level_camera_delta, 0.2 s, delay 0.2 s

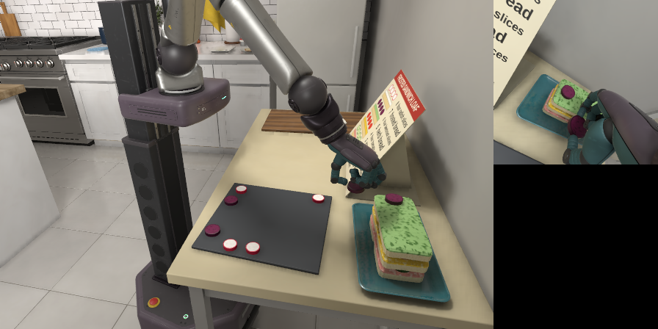R 224 398 612, -1 100 0, 94 1 -34, 19, tips 16 23 106, 17 71 108, 6 43 72, -10 41 64, -21 39 58. Base. Camera 522, -2 47 88, 100 4 0

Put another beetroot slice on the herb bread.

R579519461500485499499t500502500i500499499m500500501r500500500l500500500 B500500500
